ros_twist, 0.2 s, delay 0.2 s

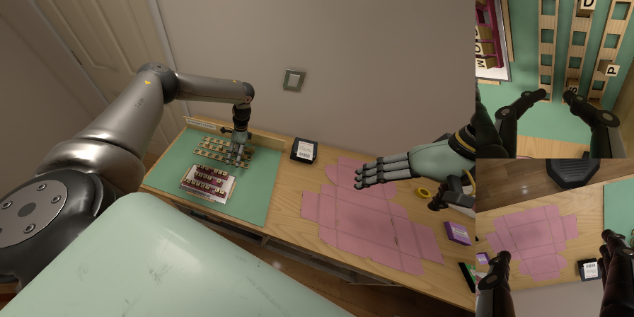R 437 -212 375, 0 0 -100, 0 100 0, 126, tips 0 -75 145, 23 74 147, 0 74 147, -23 74 147. L 583 271 89, -9 -1 -100, 99 14 -9, 23, tips 0 21 145, 23 -102 130, 0 -20 147, -23 -102 130. Base. Head 28 53. Camera 122 35 712, 53 28 -80, 47 -88 0

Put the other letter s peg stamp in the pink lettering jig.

right_twist: {linear: {x: 0.000, y: 0.000, z: 0.000}, angular: {x: 0.00, y: 0.00, z: 0.00}}
right_gripper: {position: 0.126}
right_thumb: {thumb_x: 0.000, thumb_y: 0.000, thumb_z: 0.000}
right_index: {index_x: 0.000, index_y: 0.000, index_z: 0.000}
right_middle: {middle_x: 0.000, middle_y: 0.000, middle_z: 0.000}
right_ring: {ring_x: 0.000, ring_y: 0.000, ring_z: 0.000}
left_twist: {linear: {x: 0.024, y: -0.001, z: -0.039}, angular: {x: 0.00, y: 0.00, z: 0.00}}
left_gripper: {position: 0.023}
left_thumb: {thumb_x: 0.000, thumb_y: 0.000, thumb_z: 0.000}
left_index: {index_x: 0.000, index_y: 0.000, index_z: 0.000}
left_middle: {middle_x: 0.000, middle_y: 0.000, middle_z: 0.000}
left_ring: {ring_x: 0.000, ring_y: 0.000, ring_z: 0.000}
cmd_vel: {linear: {x: 0.000, y: 0.000}, angular: {z: 0.00}}
head: {pan: 0.00, tilt: 0.00}
